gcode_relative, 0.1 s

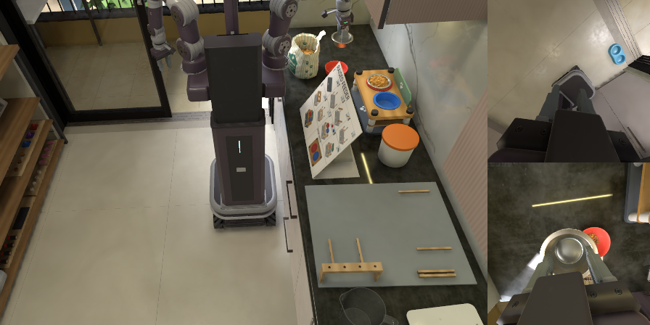R 261 -536 176, 2 -12 -99, -100 -6 -1, 64. L 242 366 63, 0 0 -100, 64 -77 0, 36. Base. Camera -1427 -30 1260, 64 1 -77, -3 -100 -4

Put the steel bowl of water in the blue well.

T1 G91 G1 X-19.8 Y-0.5 Z1.6 A0.0 B0.0 C-1.1 S73.6
